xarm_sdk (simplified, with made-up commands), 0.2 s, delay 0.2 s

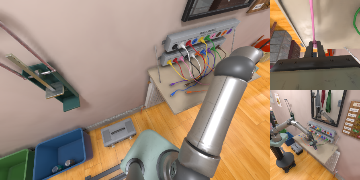R 802 -125 938, 49 -34 -80, 51 86 -6, 12. Camera -12 190 1475, 42 31 -85, 59 -81 0
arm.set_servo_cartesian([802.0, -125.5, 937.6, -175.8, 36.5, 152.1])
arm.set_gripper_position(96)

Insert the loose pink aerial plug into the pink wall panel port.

arm.set_servo_cartesian([800.7, -90.8, 973.1, -168.3, 37.5, 172.6])
arm.set_gripper_position(3)
